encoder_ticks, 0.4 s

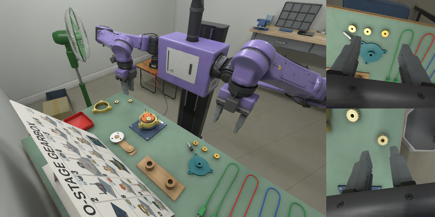R joints 105 46 91 122 -37 -116 13, 392 -118 78, 0 0 -100, -98 -20 0, 30. L joints 154 85 54 123 -13 -144 97, 361 355 152, 0 0 -100, 0 100 0, 60. Torso joints 630. Camera 770 424 501, -59 -49 -64, -66 75 3
3246,2573,3080,3433,1632,733,2195,30,3802,3017,2667,3449,1901,410,3150,60,630

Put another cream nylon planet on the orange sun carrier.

3236,2595,3084,3450,1628,729,2173,30,3802,3017,2667,3450,1901,410,3151,60,630
